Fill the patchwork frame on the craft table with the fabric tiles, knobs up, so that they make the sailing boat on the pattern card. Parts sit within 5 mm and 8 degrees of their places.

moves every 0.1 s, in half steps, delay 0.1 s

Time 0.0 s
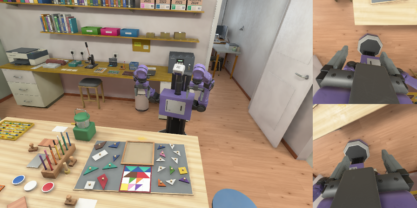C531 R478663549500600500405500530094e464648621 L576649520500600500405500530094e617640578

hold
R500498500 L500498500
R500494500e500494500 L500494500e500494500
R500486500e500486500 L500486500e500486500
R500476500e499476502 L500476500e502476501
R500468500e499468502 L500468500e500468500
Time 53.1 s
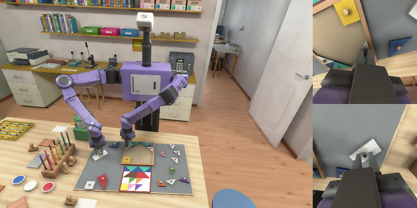C531 R413722448500600501404500471023e362612486 L459718465500600500414500551010e522610453

R501514498 L500520500e507532498
R500510500 L499516502e510530498
L499512502e510526498
L497508503
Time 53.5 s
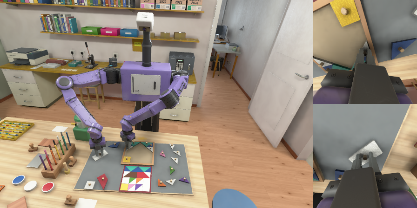C531 R413724448500600500404500471023e363613485 L459722465500600500414500551010e523614453

L499508502
R502500501 L499504502
hold
hold
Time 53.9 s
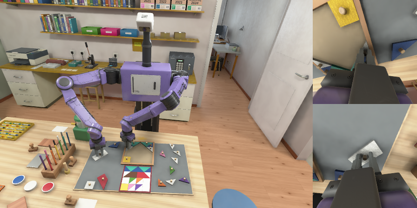C531 R413724448500600500404500471023e363613485 L458723466500600500414500551010e523616453

hold
R500500500500500500485 L500502500500500500513
hold
hold
hold
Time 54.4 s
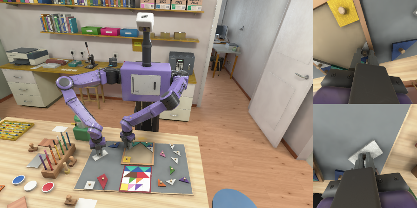C531 R413724448500600500404500471010e363613485 L458723466500600500414500551023e523616453

R500500500500500500497
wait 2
R500498500 L500498500
R500494500 L500494500
R500484500 L500484500
R503472500 L502476501
R508462499499498502500 L509468502
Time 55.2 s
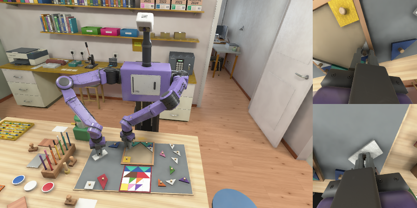C531 R413722448500600501404500471010e362612486 L458721466500600500414500551023e523615452

R520456499499496502500 L519464503500498500500
R541460499500490500500 L540466506e536468486
R565468498500484500500 L561472506500494500500e550466485
R595478495500474500500 L591480511500494500500e571464482
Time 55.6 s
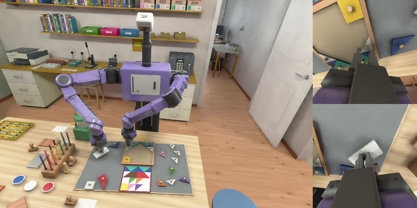C531 R416716448500600500405500468010e362610487 L462716466500600499414500550023e526610451

R622484495500468500500 L616488513500492500500e583462484
R643492495500462500500 L637494516501490498500e593460488
R656496495500458500500e605510395 L650498517501488498500e604462493
R663498496500456500500e619514400 L656498519501488498500e615464499
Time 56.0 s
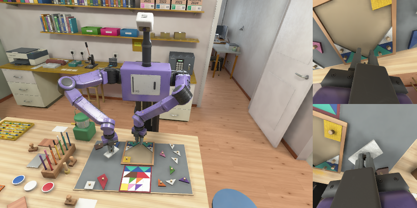C531 R436714447500600500413500451010e372609474 L481714468500600499411500546023e539604449

R666498496501456498500e627518412 L659500519501488498500e624468507
R667500494500456497500e635522424 L659502522501488498500e626474517
R664502495500458497500e636526438 L657506520501488498500e632482528
R656504495498460499500e630530454 L647512520500490500500
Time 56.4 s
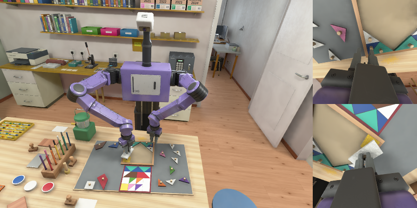C531 R463714446499600500428500430010e392611458 L507714471500600500408500540023e559599449

R641506496500462500500e624528467 L636518518500490500500
R620506496500468500500e605528480 L616524516501492498500
R597508495498474499500e586526490 L594524513500492497500
R571508495498480499500 L569520510
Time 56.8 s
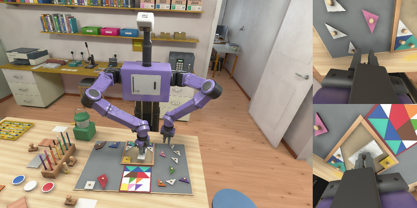C531 R489715445499600500446500416010e417617451 L531718474499600500406499534023e583598457

R548506497500486497500 L547516507
R528504498 L529512504
R515502498498496499500 L516508500500498500500
R507500498
